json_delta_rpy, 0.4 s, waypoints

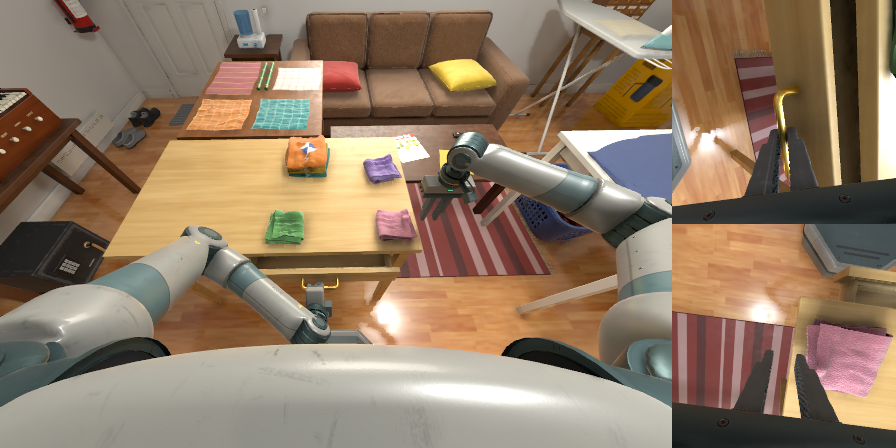R 546 -307 833, -1 0 -100, 0 100 0, 30. L 350 54 685, 64 0 -77, 77 2 64, 11. Base. Head 0 57. Camera 126 -2 1444, 54 0 -84, 0 -100 0

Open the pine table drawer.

{"right": {"position": {"x": -0.2, "y": 0.5, "z": 0.5}, "rotation": {"roll": -0.1, "pitch": 0.0, "yaw": 0.0}}, "left": {"position": {"x": -105.4, "y": -1.6, "z": 0.2}, "rotation": {"roll": 0.3, "pitch": 8.9, "yaw": -0.4}, "grip": 0.00}, "head": {"pan": 0.0, "tilt": -0.1}}
